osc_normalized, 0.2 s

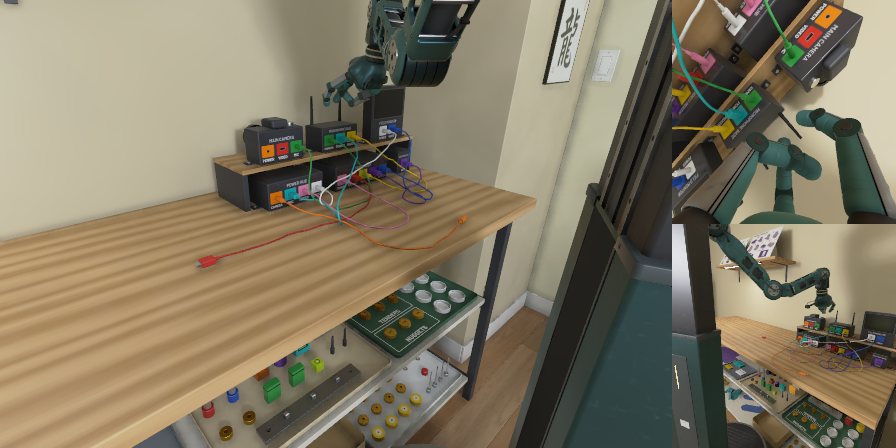R 457 -457 252, 75 -16 -64, 64 -2 77, 37, tips 0 30 106, 22 13 152, -22 13 152. Base. Camera 61 460 370, 36 -83 -42, -92 -40 1

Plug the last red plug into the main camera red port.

[0.098, 0.324, -0.065, -0.039, 0.002, 0.241, 0.50, 0.000, 0.000, 0.000, 0.000, 0.000, 0.000, 0.000, 0.000, 0.000, 0.000, 0.000, 0.000]
